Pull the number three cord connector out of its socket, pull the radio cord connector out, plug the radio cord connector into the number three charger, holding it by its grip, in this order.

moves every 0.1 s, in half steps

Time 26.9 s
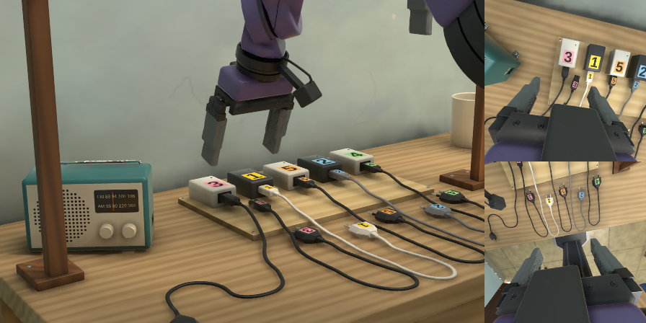C516 R563527499500600500583500555094e641467528 L498571525480594529582500557094e525463449

L506472492
hold
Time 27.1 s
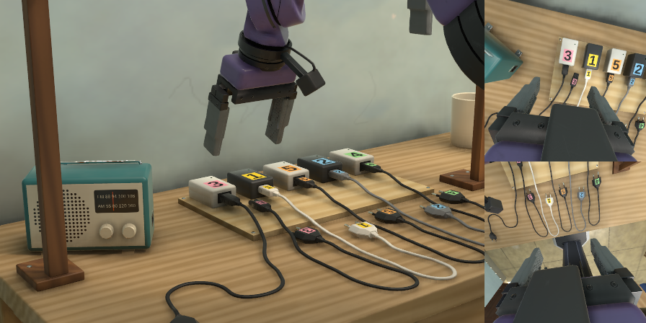C516 R563527499500600500583500555094e641467528 L499568524481594529582500557094e526461447

hold
hold
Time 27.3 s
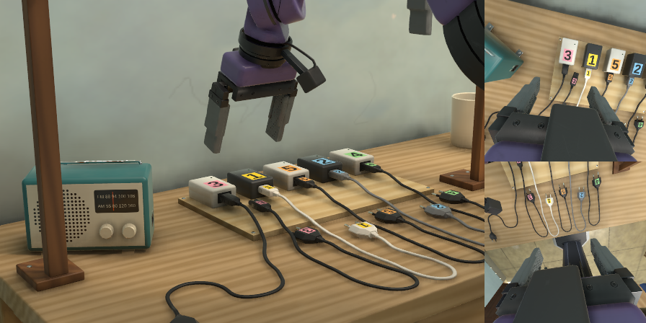C516 R563527499500600500583500555094e641467528 L499567524481594529582500557094e526461447

hold
hold
